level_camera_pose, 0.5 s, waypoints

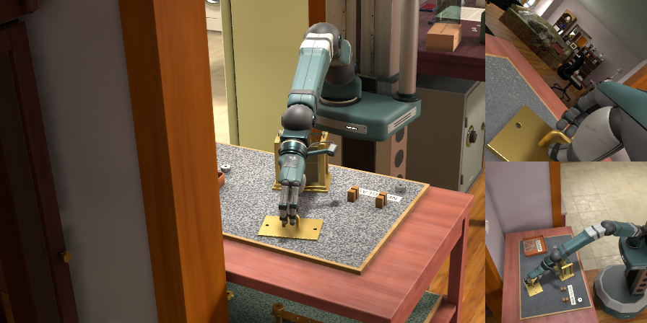R 61 853 1487, -9 94 -33, -23 -34 -91, 20, tips 15 30 124, 21 65 125, 4 64 126. Base. Camera 897, -2 43 90, 100 5 0
R515713622491594467477466409020t500500500i500500500m500500500 B500500500

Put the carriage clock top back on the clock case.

R515713622491594467477466409002t500508500i500490500m500489500
